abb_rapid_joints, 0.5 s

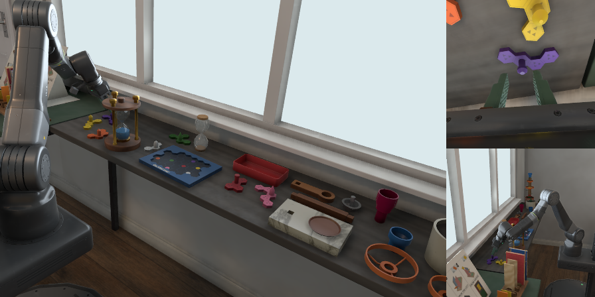R joints -44 46 72 -27 50 70, 614 348 69, 42 -8 -90, 18 98 0, 36. Torso joints 306. Base. Camera -320 -842 604, 77 48 -43, 57 -82 9
MoveAbsJ [-44.1,46.2,71.8,-27.2,50.1,70.1], vmax, fine, tool0;
g_MoveTo 36.2;
Set_torso [305.6];
Set_base [0.0,0.0,0.0];

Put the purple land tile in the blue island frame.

MoveAbsJ [-44.4,46.7,71.9,-27.1,49.5,70.8], vmax, fine, tool0;
